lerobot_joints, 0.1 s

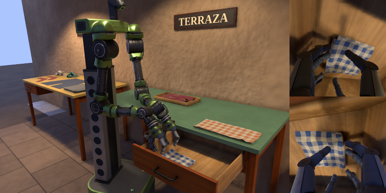R joints 9 -20 116 -13 -52 -158, 419 -296 719, 11 -1 -99, -89 44 -10, 35, tips 0 -26 146, 12 25 146, -12 25 147. L joints -53 16 77 -32 -59 -131, 467 -190 719, 10 -4 -99, 97 -21 11, 35, tips 0 27 145, 12 -25 147, -12 -25 146. Torso joints 557. Base. Camera 761 -1368 1355, -35 90 -26, 94 35 -4
{"right_j1.pos": 9.3, "right_j2.pos": -19.7, "right_j3.pos": 116.1, "right_j4.pos": -13.3, "right_j5.pos": -52.2, "right_j6.pos": -158.3, "right_grip.pos": 27, "right_thumb_x.pos": 0.0, "right_thumb_y.pos": -26.3, "right_thumb_z.pos": 145.7, "right_index_x.pos": 11.5, "right_index_y.pos": 25.4, "right_index_z.pos": 146.4, "right_middle_x.pos": -11.5, "right_middle_y.pos": 25.5, "right_middle_z.pos": 146.5, "left_j1.pos": -52.7, "left_j2.pos": 16.3, "left_j3.pos": 77.4, "left_j4.pos": -32.3, "left_j5.pos": -59.2, "left_j6.pos": -130.8, "left_grip.pos": 28, "left_thumb_x.pos": 0.0, "left_thumb_y.pos": 26.7, "left_thumb_z.pos": 145.4, "left_index_x.pos": 11.5, "left_index_y.pos": -25.2, "left_index_z.pos": 146.5, "left_middle_x.pos": -11.5, "left_middle_y.pos": -25.2, "left_middle_z.pos": 146.2, "t1.pos": 557.2, "forward.pos": 0.0, "left.pos": 0.0, "turn_left.pos": 0.0}

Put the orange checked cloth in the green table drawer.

{"right_j1.pos": 8.8, "right_j2.pos": -19.3, "right_j3.pos": 121.2, "right_j4.pos": -13.2, "right_j5.pos": -57.1, "right_j6.pos": -159.2, "right_grip.pos": 28, "right_thumb_x.pos": 0.0, "right_thumb_y.pos": -26.2, "right_thumb_z.pos": 145.7, "right_index_x.pos": 11.5, "right_index_y.pos": 26.0, "right_index_z.pos": 146.6, "right_middle_x.pos": -11.5, "right_middle_y.pos": 26.5, "right_middle_z.pos": 146.5, "left_j1.pos": -52.5, "left_j2.pos": 16.3, "left_j3.pos": 82.8, "left_j4.pos": -31.0, "left_j5.pos": -63.5, "left_j6.pos": -134.1, "left_grip.pos": 28, "left_thumb_x.pos": 0.0, "left_thumb_y.pos": 27.1, "left_thumb_z.pos": 145.3, "left_index_x.pos": 11.5, "left_index_y.pos": -26.1, "left_index_z.pos": 146.6, "left_middle_x.pos": -11.5, "left_middle_y.pos": -25.3, "left_middle_z.pos": 146.1, "t1.pos": 557.2, "forward.pos": 0.0, "left.pos": 0.0, "turn_left.pos": 0.0}
